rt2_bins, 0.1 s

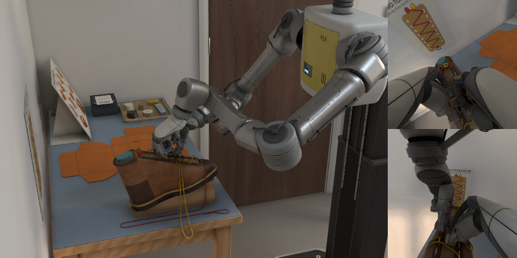R 635 -3 192, 41 53 -74, 91 -17 39, 0, tips 19 44 122, 20 57 124, 7 49 68, -11 47 60. L 635 14 198, -20 -9 -98, -98 -1 20, 4, tips 17 -36 123, 19 -65 124, 7 -47 76, -11 -44 68. Base. Camera 941 1406 935, -24 -88 -41, -96 27 -2

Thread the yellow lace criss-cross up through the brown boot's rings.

0 128 128 128 128 128 128 255 128 128 128 128 128 128 128 128 128 128 128 128 128 128 128 128 128 128 245 128 128 128 128 128 128 128 128 128 128 128 129 128 128 128
